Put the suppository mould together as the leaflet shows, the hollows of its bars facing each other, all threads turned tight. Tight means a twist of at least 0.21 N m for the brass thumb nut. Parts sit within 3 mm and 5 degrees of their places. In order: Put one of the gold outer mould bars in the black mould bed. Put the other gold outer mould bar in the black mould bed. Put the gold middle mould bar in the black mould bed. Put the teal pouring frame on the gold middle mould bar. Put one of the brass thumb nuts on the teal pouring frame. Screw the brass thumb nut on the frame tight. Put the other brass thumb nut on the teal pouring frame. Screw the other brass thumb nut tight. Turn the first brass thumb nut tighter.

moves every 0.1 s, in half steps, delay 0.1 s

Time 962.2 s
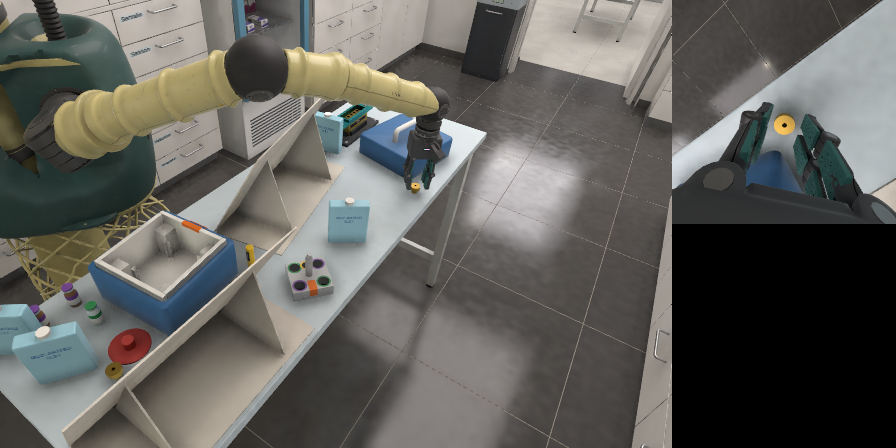C542 R563685503500600500400500493040e466585446

R499514502
R499508502
hold
hold
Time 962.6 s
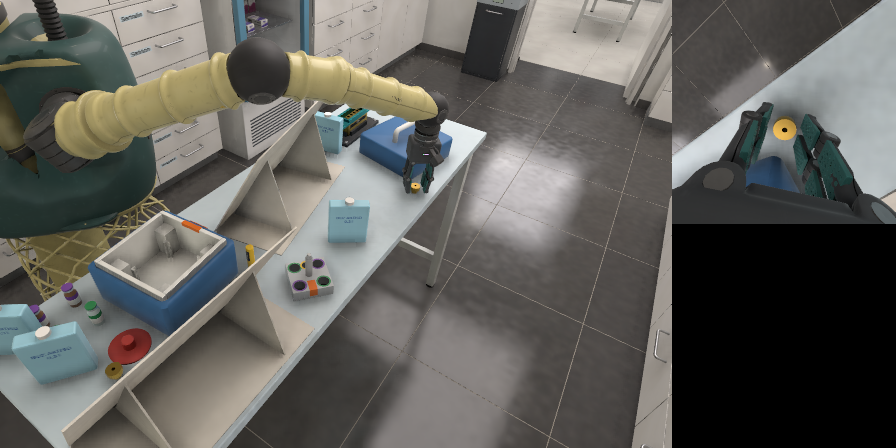C542 R563688503500600500400500493040e466586447

hold
R500498500500500500460
hold
hold
hold
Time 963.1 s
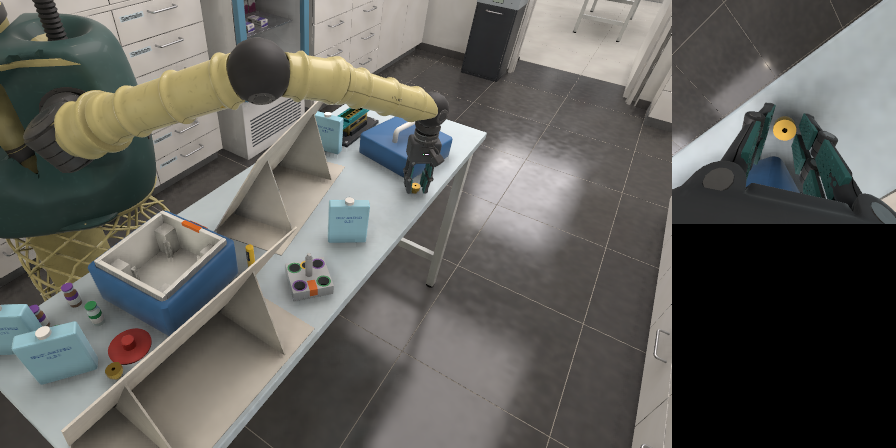C542 R563688503500600500400500493026e466586447

hold
hold
R499494502
R499486502
R499470502
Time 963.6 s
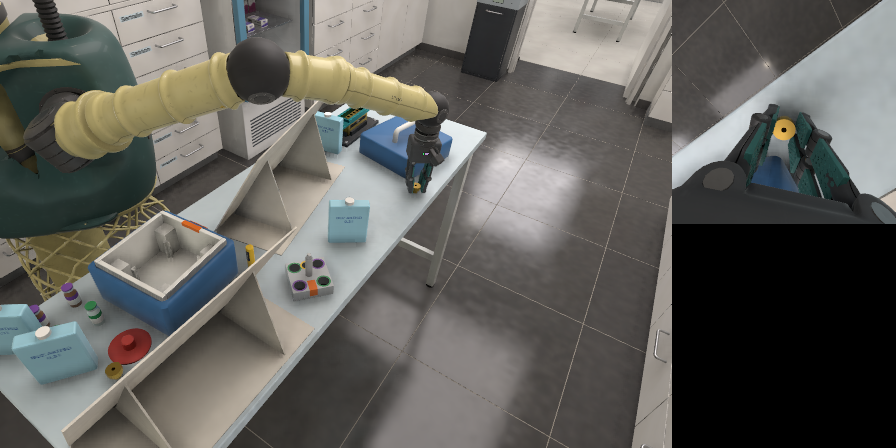C542 R563687503500600500400500493025e466586447

R497454501500498500500
R490436508500492500500
R479424520500484500500e482466492
R464424537500474500500
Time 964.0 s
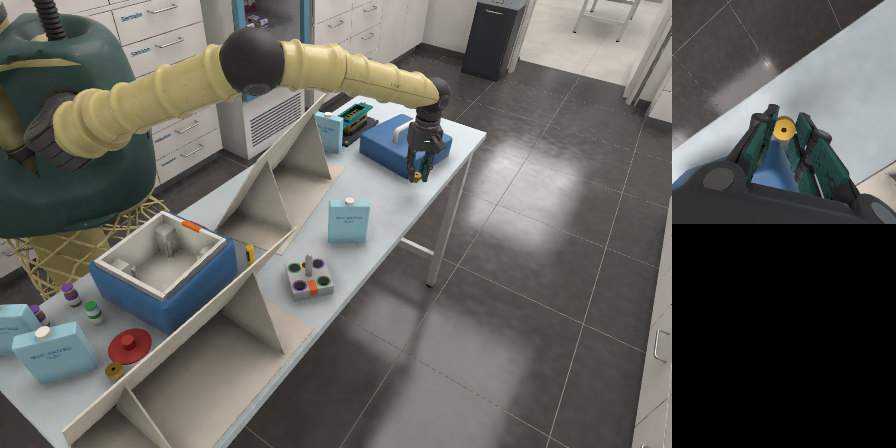C542 R562676504500600500401500489025e464581446

R452432553500468500500
R444446567499466502500
R439458575499464502500
R436468581500464500500e486476512
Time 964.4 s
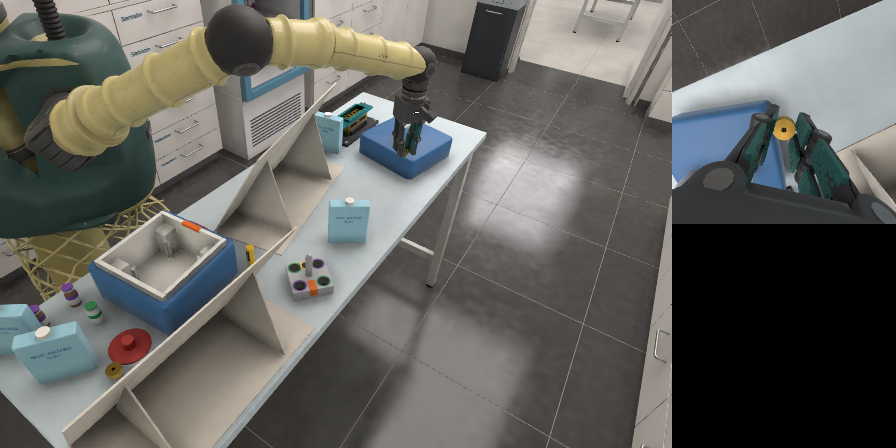C542 R551663516500600500406500465025e459573446

R435474582502466501500
R435478582502466501500
R437482583502466501500
R436484585500468500500
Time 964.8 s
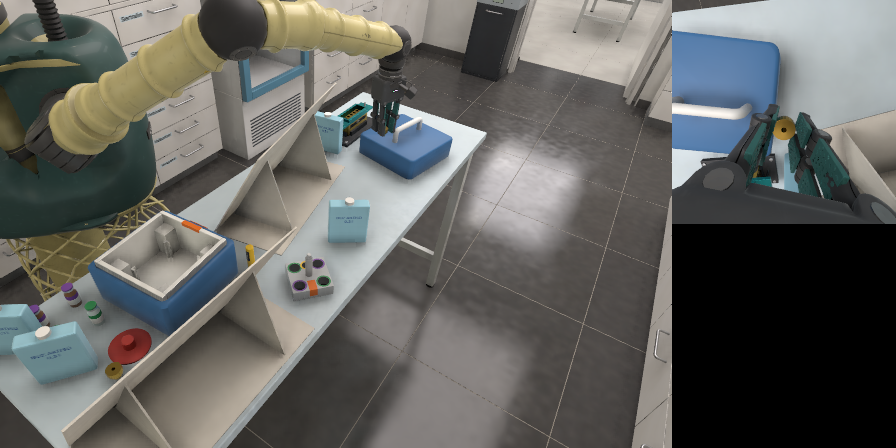C542 R537658534500600500419500442025e456567450

R436486585500468500500e498488531
R438488584500466500500
R441494579501468503500
R447496571501470503500
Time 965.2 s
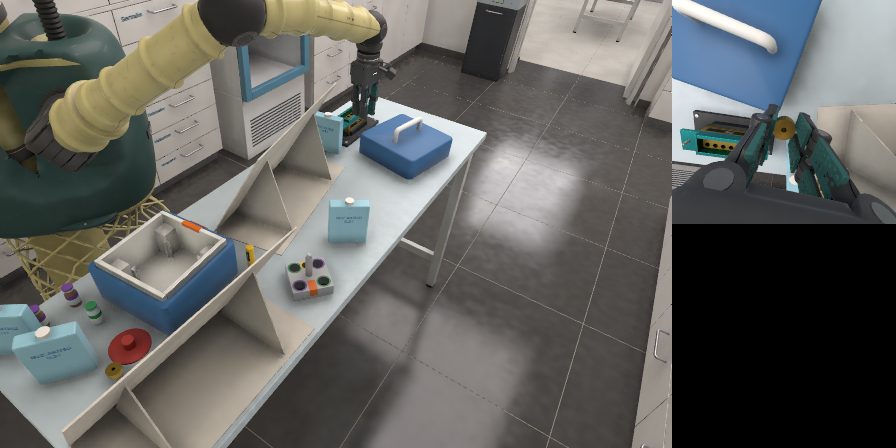C542 R524655552500600500435500424025e455564457

R454500561500474500500
R464502549500480500500
R470504538502484501500
R477508531502484501500e507508509
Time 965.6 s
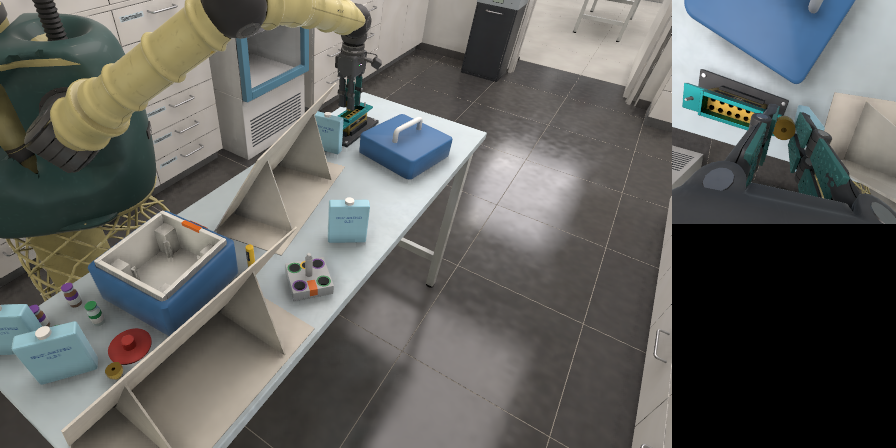C542 R514655564500600499450499413025e455563465

R480508525500486500500e507510509
R483510520500490500500e504506509
R488512516500492500500
R490512513500492500500
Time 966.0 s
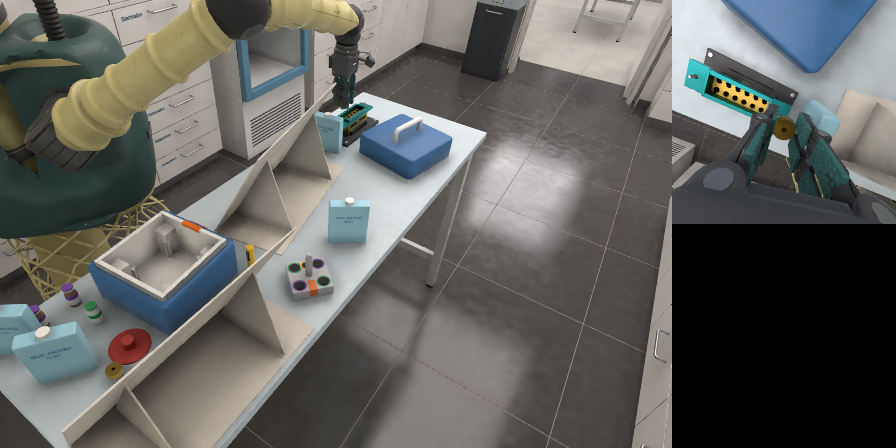C542 R510658569500600500459500409025e456564467

R491516511500494500500
R492520509500494500500
R496526507
R497528505501498498500
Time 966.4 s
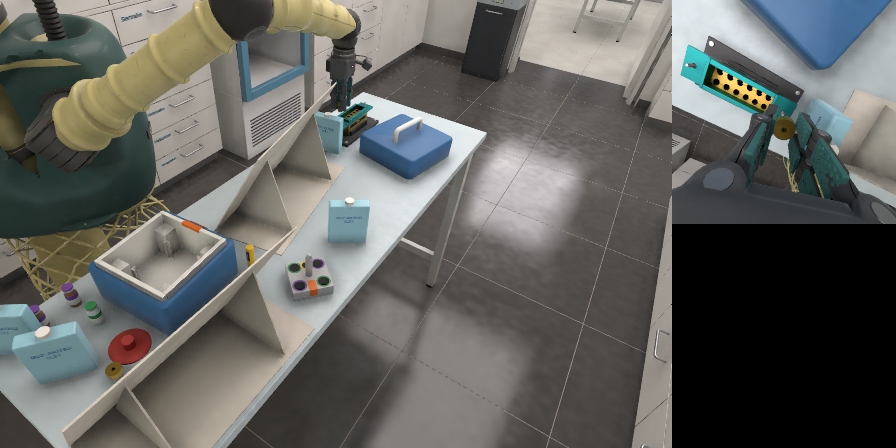C542 R509662571500600499463499407025e457565469

R499526502
R498516499
R500510500
R499506502
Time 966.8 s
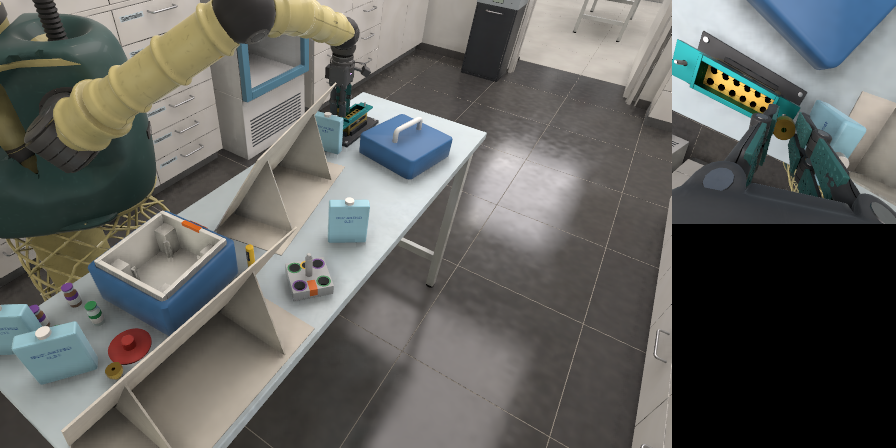C542 R509667572500600500464500407025e458567470

hold
R500500500
R500500500
hold
hold
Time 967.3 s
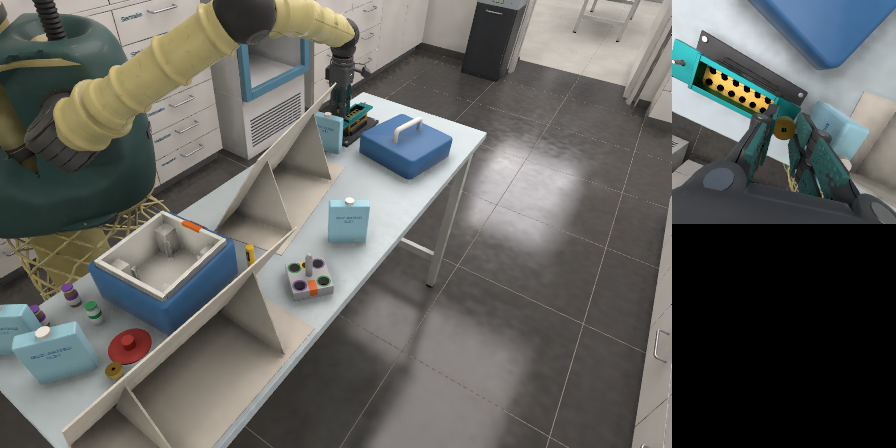C542 R509667572500600500464500407025e458567471

hold
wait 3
R498502499
hold
R500504500
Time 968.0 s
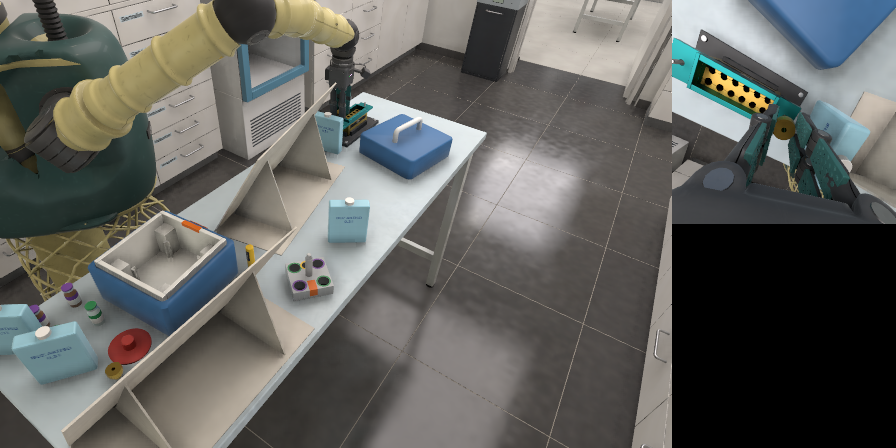C542 R508668572500600500464500407025e458567470

R500504500
R500506500
R500508500
R500510500
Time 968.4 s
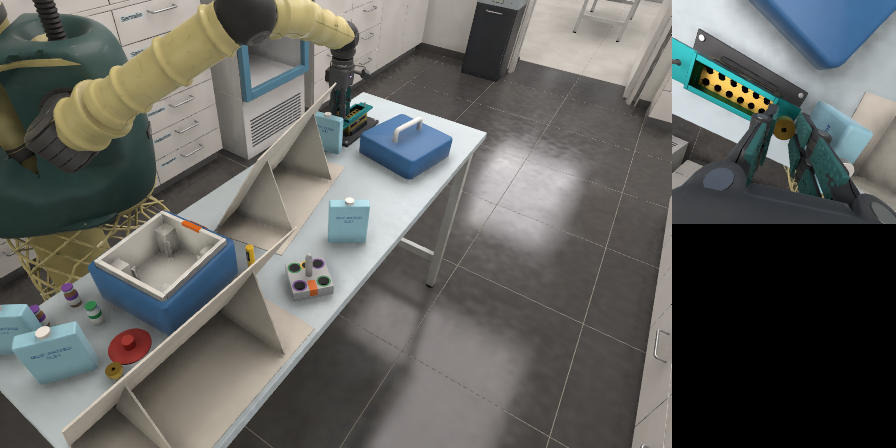C542 R509669571500600500464500407025e458568471

R500510500
R500508500
R498506499
R498504499499506502500
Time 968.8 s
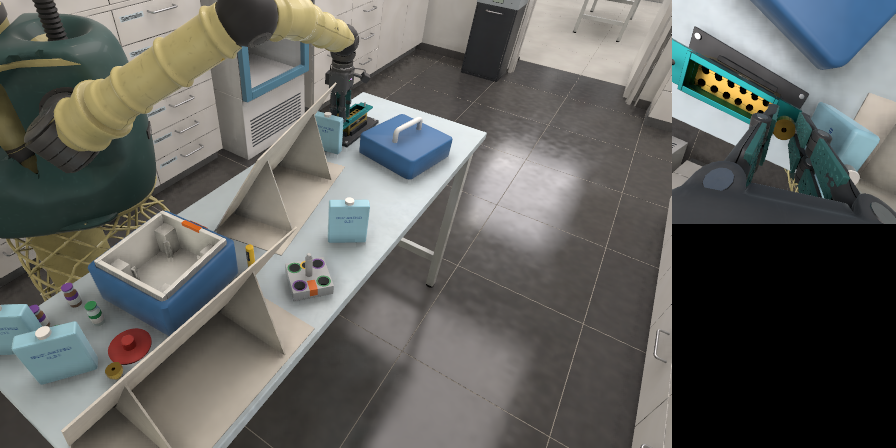C542 R509671572500600500464500407025e459569471

R498502499499520502500e499498506
R498502499500556500500
R498502499499592502500e477468531
R498502499499608502500
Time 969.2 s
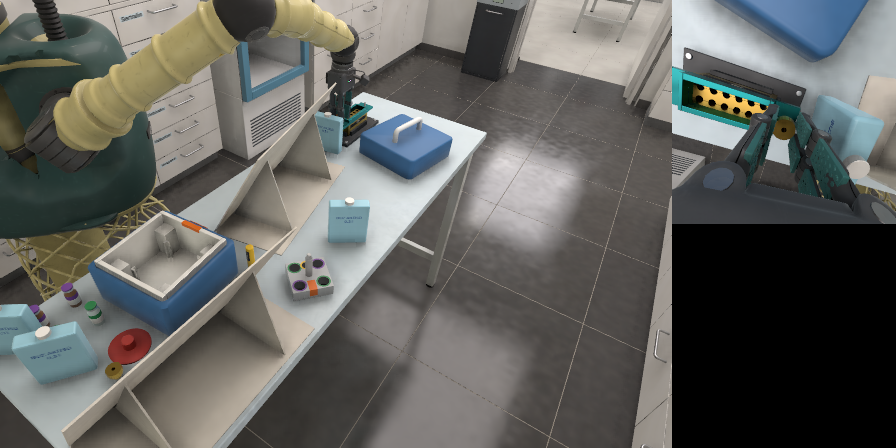C542 R509671572500600500439500421025e458567473

R497502501497610501500
R497502501497608501500e466460550
R499500502499608502500
R499500502499608502500
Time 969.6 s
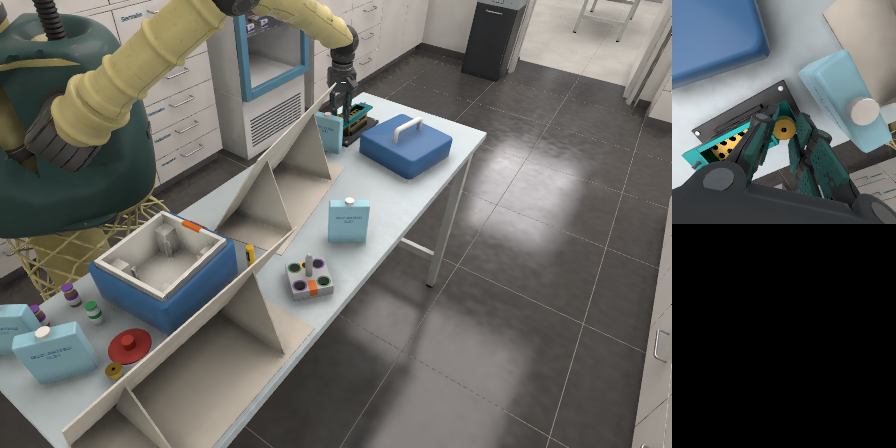C542 R509672571500600500400500490025e451558481

R499500502499610502500
R499500502499610502500e458470559
R499500502499608502500
R499500502499608502500
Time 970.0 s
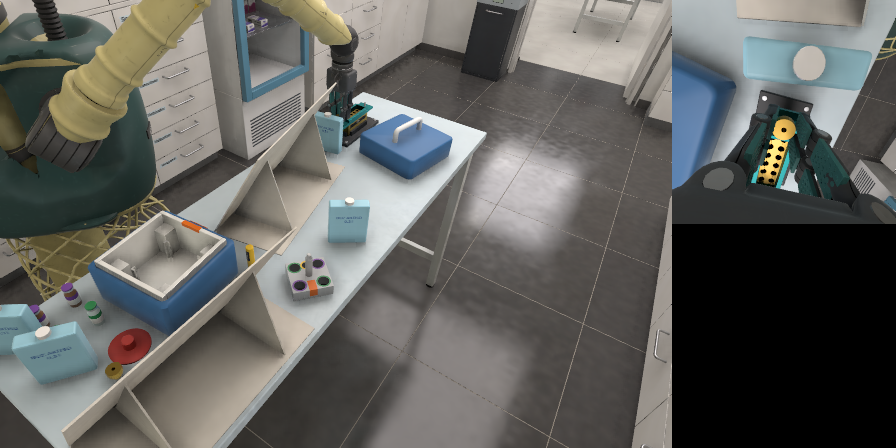C542 R509672571500600500426500567025e442550493

R499500502499608502500
R499500502500608500500e455484568
R499500502500608500500
R498500503500608500500
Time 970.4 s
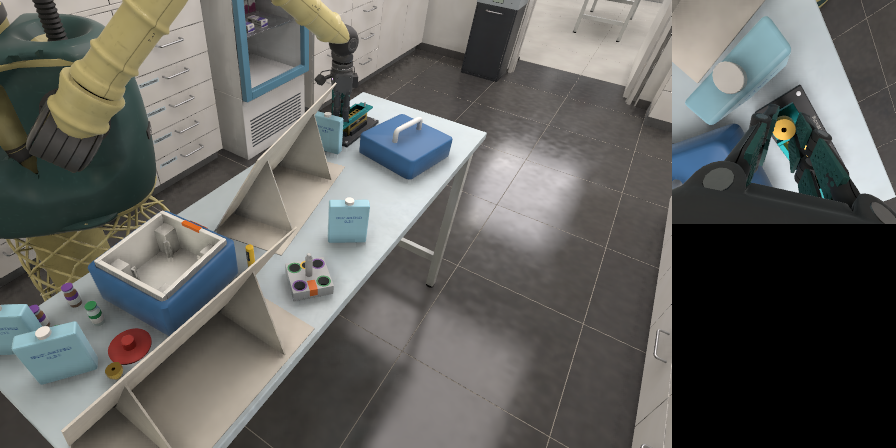C542 R509672571500600500497500600025e432546507

R498500503500608500500e460496567
R498500503500602500500e482500531
R499500502499592502500e499502506
R499500502499590502500e503502499
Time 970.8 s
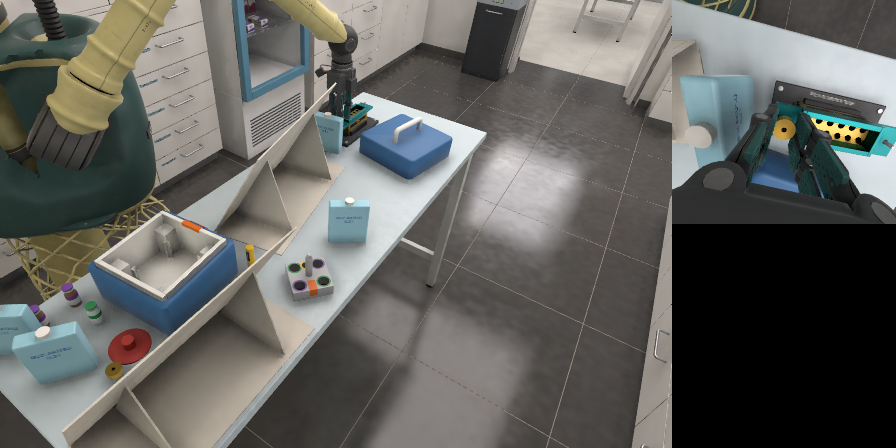C542 R509672571501600500569500573025e425545519

R499500502500590500500e503500499
R498500503500590500500e504502498
R499500502502588501500e504502498
R499500502502586501500e502502501
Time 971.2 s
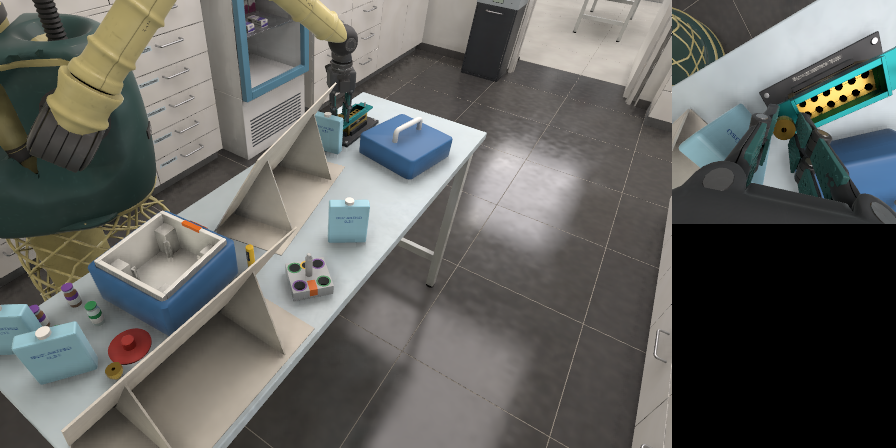C542 R509672571501600499599499514024e425545519

R498500503502560501500e502502501
hold
R498500503500504500500
hold
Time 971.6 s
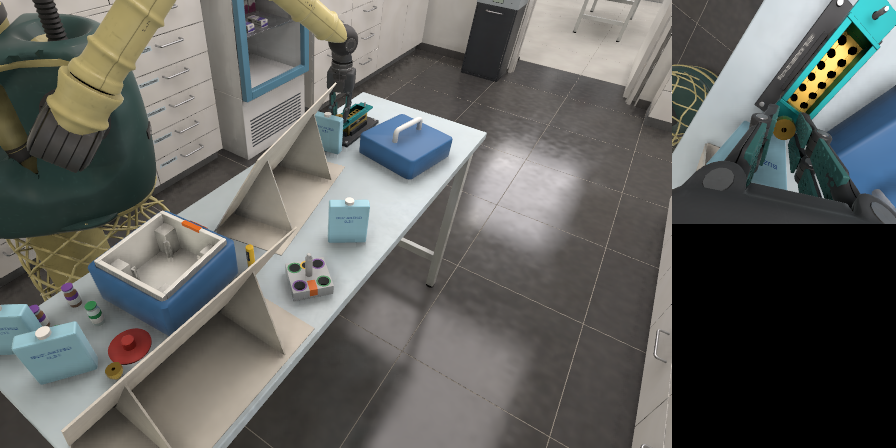C542 R509672571501600499598499479024e424545520

hold
R499500502502530501500e506500494
R499500502502562501500e508500491
R499500502502574501500e507500492
